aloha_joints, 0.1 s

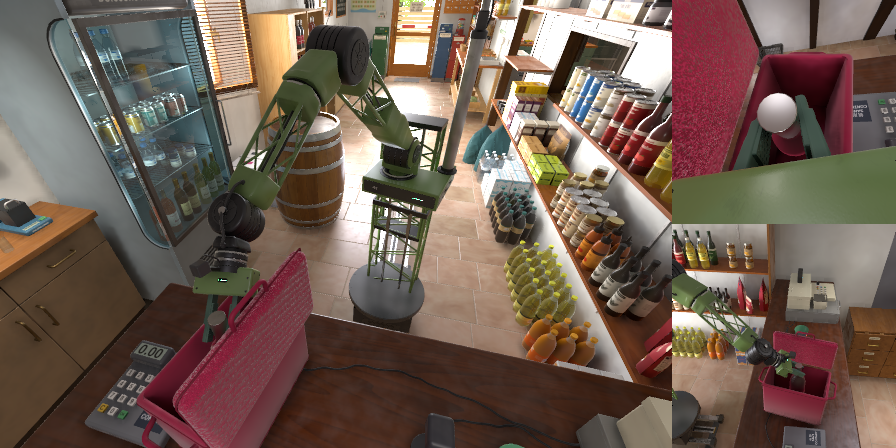R joints 2 46 82 -95 -22 -102, 1156 46 281, 72 34 -60, 43 -90 0, 30. Torso joints 857. Base. Camera 1315 396 796, -69 -40 -61, -50 87 -1
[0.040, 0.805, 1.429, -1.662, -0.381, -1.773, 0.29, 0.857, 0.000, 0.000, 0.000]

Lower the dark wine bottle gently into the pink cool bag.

[0.040, 0.809, 1.439, -1.634, -0.380, -1.804, 0.00, 0.858, 0.000, 0.000, 0.000]
